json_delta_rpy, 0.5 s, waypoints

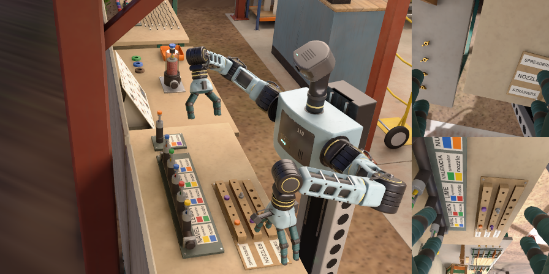R 339 -279 1136, 6 48 -87, -99 13 0, 89, tips 18 -53 131, 19 53 131, -19 53 131, -19 -53 132. L 462 400 1126, 0 0 -100, 0 -100 0, 112, tips 19 66 131, 19 -66 131, -19 -66 131, -19 66 131. Base. Camera 1113 1166 2076, -40 -74 -54, -89 45 5

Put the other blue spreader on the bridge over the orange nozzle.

{"done": true}
